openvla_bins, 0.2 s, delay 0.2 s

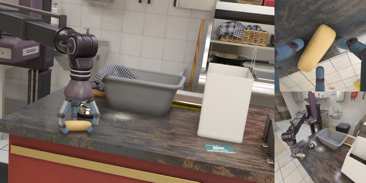R -185 105 1111, -11 96 25, 33 27 -91, 67, tips 0 -41 147, 36 21 147, -36 20 147. Camera 1335, 11 -96 -25

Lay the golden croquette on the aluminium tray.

128 128 128 128 128 128 94 128 130 128 126 126 128 130 126 128
